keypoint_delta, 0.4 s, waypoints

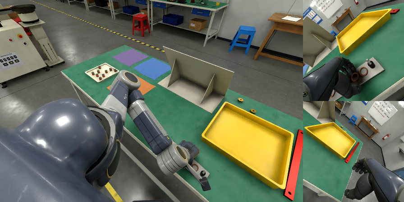R 408 434 -46, 0 100 1, 65 -1 76, 64, tips 15 7 125, 21 86 125, 4 87 126, -13 87 121, -28 89 109. L 156 591 212, 3 100 1, -73 2 -68, 50, tips 17 -15 124, 22 -80 126, 5 -80 126, -13 -79 121, -27 -75 109. Base. Head 43 46. Camera 606, 0 72 70, 100 0 0

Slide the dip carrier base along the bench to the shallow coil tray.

R499500500497499497503499503t500499500m500500500l500499500 L467499523520500518480501486t501463489i499522496m499514497r500505500l500500500 E500500
